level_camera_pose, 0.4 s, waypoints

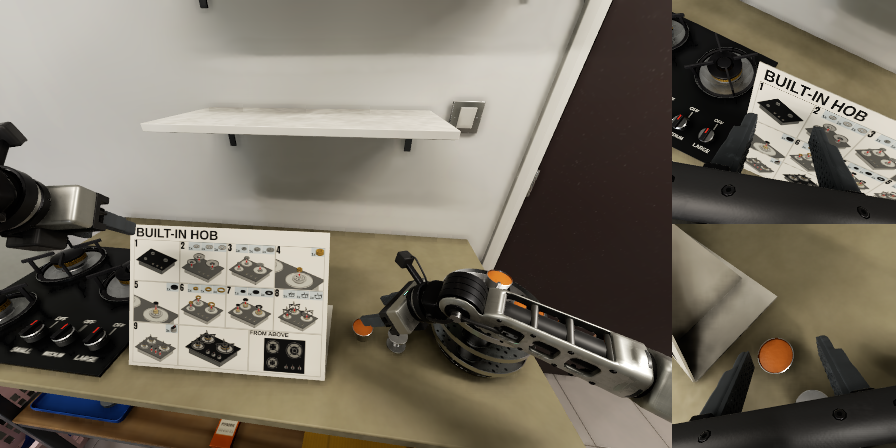R 90 449 366, -50 72 47, 68 0 73, 64. L -365 214 331, -10 71 70, 99 1 14, 53. Base. Camera 540, 0 53 85, 100 0 0
R523612341450572547568500573064 L409553333490571570599501514053 B500500500

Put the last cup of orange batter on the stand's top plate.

R515618341451571551573500569064
